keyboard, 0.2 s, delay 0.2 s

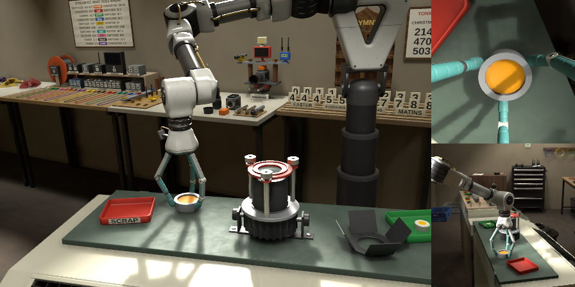R -103 484 974, 0 100 1, 96 0 26, 66, tips 0 -37 199, 36 21 200, -35 20 200. Base. Camera 1364, -2 32 95, 100 5 0

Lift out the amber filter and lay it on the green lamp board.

> z4 thumb 0 -15 2 index 20 12 4 middle -20 12 4
